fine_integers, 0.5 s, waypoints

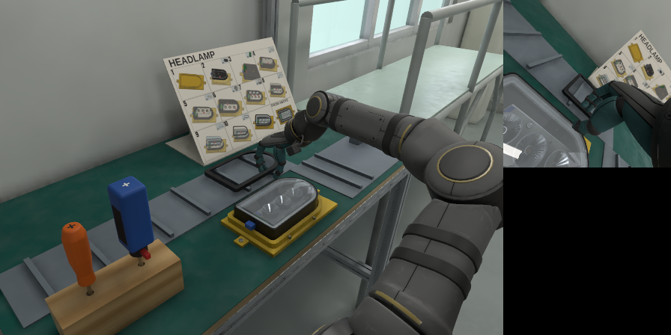R 460 -341 71, 9 3 -100, 100 0 9, 27, tips 13 19 104, 18 58 105, 4 59 105. Base. Camera -2 215 507, 59 -63 -51, -73 -68 1
46015,-34129,7128,21854,21934,1267,2731,1284,1859,10447,1771,5840,10527,380,5860,10542,0,0,0

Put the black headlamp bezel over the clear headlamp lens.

51327,-37454,6348,21616,21557,2006,1916,1286,2458,10399,1770,5429,10476,381,5544,10490,-3,-2,1
